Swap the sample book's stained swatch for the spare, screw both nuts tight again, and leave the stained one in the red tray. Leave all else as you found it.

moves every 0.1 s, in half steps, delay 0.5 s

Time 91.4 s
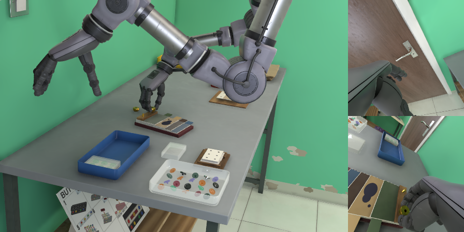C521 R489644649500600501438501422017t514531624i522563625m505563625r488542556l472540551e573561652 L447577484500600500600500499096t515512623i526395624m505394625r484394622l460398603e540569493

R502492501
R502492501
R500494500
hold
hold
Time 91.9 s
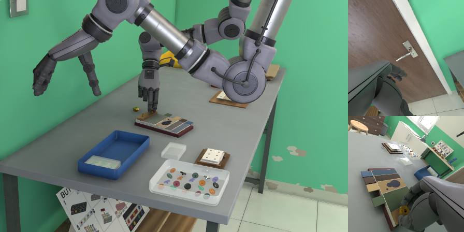C521 R488643649499600500507500400017t514531624i522563625m505563625r488543556l472540551e552562649 L447577484500600500600500499096t515512623i526395624m505394625r484394622l460398603e540569493

hold
R500490500
R499482502t504514496
R498480513500510500500
R495482524498524499500
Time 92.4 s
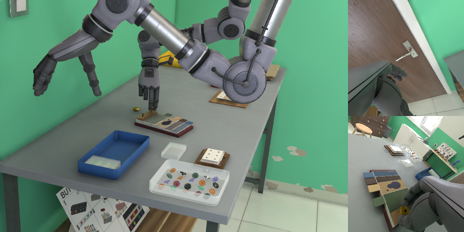C521 R489642649500600500508500400017t514531624i522563625m505563625r488543556l472540551e553562649 L447577484500600500600500499096t515512623i526395624m505394625r484394622l460398603e540568493

R494490539498538499500
R492498552500550500500
R491500563500560500500
R489500566500564500500t501514496m500497499
R489500568502564501500
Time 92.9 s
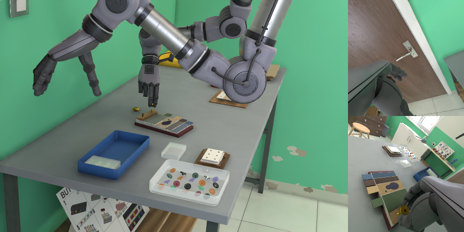C521 R488638652500600500499500400017t516531624i522563625m505563625r488543556l472540551e555561653 L447577484500600500600500499096t515512623i526395624m505394625r484394622l460398603e540568493

R489500566502566501500
R490504564501564503500
R489510562499562502500
R491528558500556500500
R491544549502548501500
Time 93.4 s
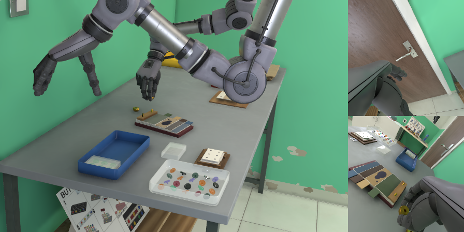C521 R486638667501600500449500414017t515531624i522563625m505563625r488543556l472540551e562554663 L447577484500600500600500499096t515512623i526395624m505394625r484394622l460398603e540568493

R494550530502530501500
R497550514502514501500
R498536504
R501524498
R500514500
